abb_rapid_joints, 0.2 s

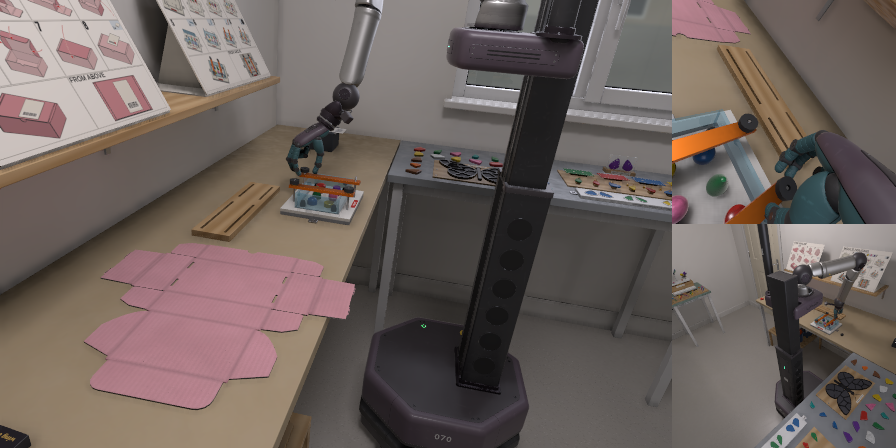R joints 29 86 20 96 -28 -23 -31, 501 11 862, -3 0 -100, 88 48 -2, 35, tips 15 22 124, 24 71 125, 7 71 125, -10 40 66, -21 39 60. Torso joints 963. Base. Camera 188 1274 1294, 15 -90 -42, -98 -20 7
MoveAbsJ [28.9,86.4,20.2,95.6,-28.0,-23.0,-31.4], vmax, fine, tool0;
g_MoveTo 34.5;
Set_thumb [15.3,21.9,124.0];
Set_index [24.2,71.3,125.2];
Set_middle [6.6,71.4,124.8];
Set_ring [-9.8,40.1,65.9];
Set_little [-21.4,38.7,59.7];
Set_torso [962.7];
Set_base [0.0,0.0,0.0];

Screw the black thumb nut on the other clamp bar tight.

MoveAbsJ [51.5,100.3,45.6,85.8,-56.0,12.9,-55.3], vmax, fine, tool0;
g_MoveTo 34.4;
Set_thumb [15.2,21.9,124.0];
Set_middle [6.6,71.3,124.9];
Set_ring [-9.8,40.1,66.0];
Set_little [-21.2,38.7,59.7];
Set_torso [964.8];
Set_base [0.1,-0.2,0.0];
